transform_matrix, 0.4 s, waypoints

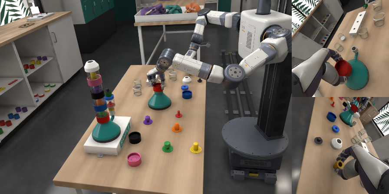R 419 -190 36, 0 0 -100, 77 64 0, 22, tips 15 29 124, 24 65 126, 6 66 125, -10 43 56, -22 42 51. L 696 127 122, 0 0 -100, -53 85 0, 52, tips 16 -13 125, 24 -80 125, 6 -80 126, -10 -43 56, -22 -42 51. Camera 861 1354 756, -6 -87 -49, -99 13 -10
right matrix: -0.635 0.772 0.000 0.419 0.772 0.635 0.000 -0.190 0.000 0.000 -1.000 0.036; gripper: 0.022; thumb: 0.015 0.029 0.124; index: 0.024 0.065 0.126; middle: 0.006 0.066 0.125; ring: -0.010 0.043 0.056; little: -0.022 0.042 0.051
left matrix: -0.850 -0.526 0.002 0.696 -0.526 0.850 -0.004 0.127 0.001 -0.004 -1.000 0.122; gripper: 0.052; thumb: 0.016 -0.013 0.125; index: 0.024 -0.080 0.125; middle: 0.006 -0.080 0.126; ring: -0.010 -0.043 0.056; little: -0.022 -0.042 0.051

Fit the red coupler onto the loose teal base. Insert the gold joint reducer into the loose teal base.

right matrix: -0.636 0.772 -0.001 0.419 0.772 0.636 0.000 -0.190 0.000 -0.001 -1.000 0.036; gripper: 0.008; thumb: 0.015 0.036 0.123; index: 0.023 0.062 0.125; middle: 0.006 0.062 0.123; ring: -0.010 0.043 0.055
left matrix: -0.857 -0.516 0.003 0.695 -0.516 0.857 -0.002 0.128 -0.001 -0.003 -1.000 0.111; gripper: 0.038; thumb: 0.017 -0.026 0.124; index: 0.023 -0.073 0.125; middle: 0.006 -0.074 0.124; little: -0.021 -0.042 0.051
